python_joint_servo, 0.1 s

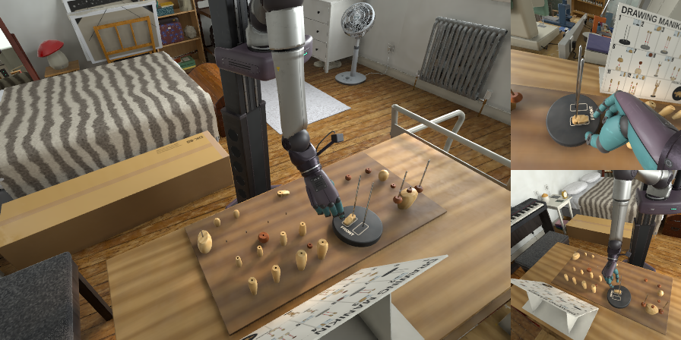R joints 42 72 3 98 -34 -32 40, 514 -248 74, 24 31 -92, 78 -62 0, 18, tips 15 24 124, 15 70 125, 6 43 74, -10 40 66, -21 39 60. Torso joints 880. Base. Camera 763 -793 721, -55 53 -64, 74 67 -8
arm.servo_j([0.733, 1.258, 0.051, 1.704, -0.600, -0.565, 0.703])
arm.gripper.move(0.018)
arm.move_thumb(0.015, 0.024, 0.124)
arm.move_index(0.015, 0.070, 0.125)
arm.move_middle(0.006, 0.043, 0.074)
arm.move_ring(-0.010, 0.040, 0.066)
arm.move_little(-0.021, 0.039, 0.060)
torso.move(0.880)
base.move(0.000, 0.000, 0.000)

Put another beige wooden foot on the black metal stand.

arm.servo_j([0.578, 1.239, -0.031, 1.821, -0.131, -0.660, 0.644])
